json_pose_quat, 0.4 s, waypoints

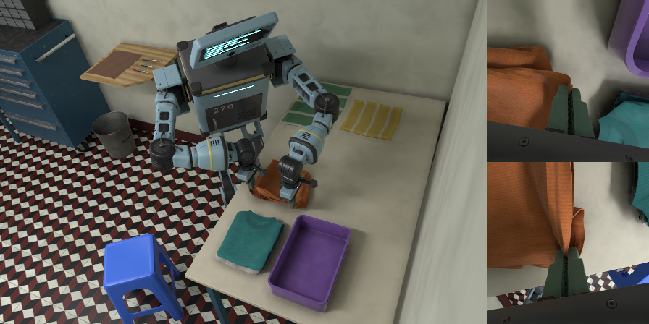R 432 -42 849, 0 0 -100, 70 -71 0, 4. L 583 81 848, -1 0 -100, 71 -71 0, 3. Base. Camera 1547 -231 2118, -70 11 -70, 28 95 -13
{"right": {"position": [0.432, -0.042, 0.849], "rotation": [0.002, -0.925, -0.380, 0.001], "gripper": 0.004}, "left": {"position": [0.583, 0.081, 0.848], "rotation": [0.000, 0.924, 0.382, -0.003], "gripper": 0.003}, "base": [0.000, 0.000, 0.000]}

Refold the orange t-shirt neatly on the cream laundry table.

{"right": {"position": [0.409, -0.021, 0.909], "rotation": [-0.001, -0.925, -0.381, 0.002], "gripper": 0.001}, "left": {"position": [0.561, 0.104, 0.908], "rotation": [0.000, 0.924, 0.382, -0.005], "gripper": 0.001}}
